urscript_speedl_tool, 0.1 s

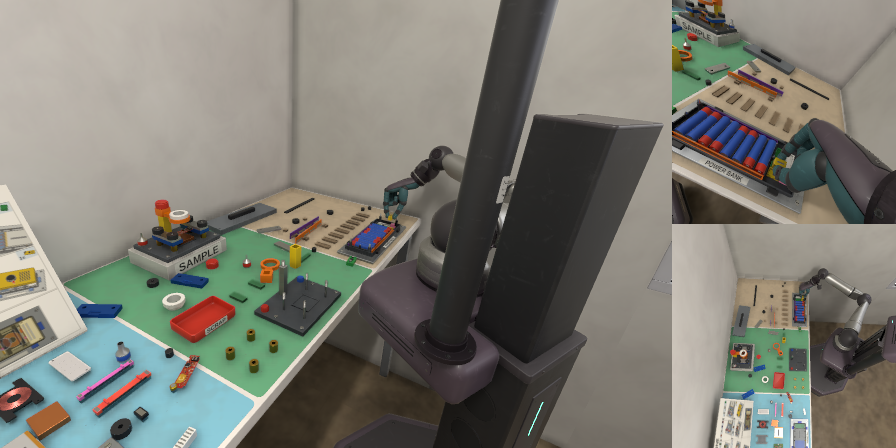R 209 420 1049, -13 97 -23, -88 0 47, 1, tips 15 35 124, 16 57 126, 6 45 63, -10 42 56, -22 42 51. Base. Camera 487, 3 41 91, 100 -6 0

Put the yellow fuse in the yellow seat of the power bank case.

speedl(in_tool([-0.020, -0.002, 0.056, 0.00, 0.00, 0.00]), a=5)
rq_move(255)
set_thumb([0.000, 0.000, 0.000])
set_index([0.000, 0.000, 0.000])
set_middle([0.000, 0.000, 0.000])
set_ring([0.000, 0.000, 0.000])
set_little([0.000, 0.000, 0.000])
set_base([0.000, 0.000, 0.00])
